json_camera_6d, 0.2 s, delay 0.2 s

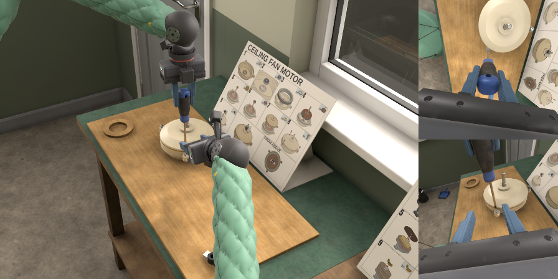R -42 7 1289, -43 -15 89, 88 -29 38, 52. L -70 -106 1307, 0 80 60, 94 -20 28, 32. Base. Camera 936, 0 -80 -60
{"right": {"position": [-0.042, 0.007, 1.289], "rotation": [-0.198, -0.946, -0.258, 0.879, -0.288, 0.380], "gripper": 0.052}, "left": {"position": [-0.070, -0.106, 1.307], "rotation": [-0.347, -0.561, 0.752, 0.938, -0.204, 0.280], "gripper": 0.032}, "base": [0.000, 0.000, 0.000]}

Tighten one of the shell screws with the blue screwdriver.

{"right": {"position": [-0.042, 0.008, 1.289], "rotation": [-0.198, -0.946, -0.258, 0.879, -0.287, 0.380], "gripper": 0.052}, "left": {"position": [-0.071, -0.101, 1.310], "rotation": [-0.345, -0.562, 0.752, 0.939, -0.203, 0.279], "gripper": 0.023}, "base": [0.000, 0.000, 0.000]}
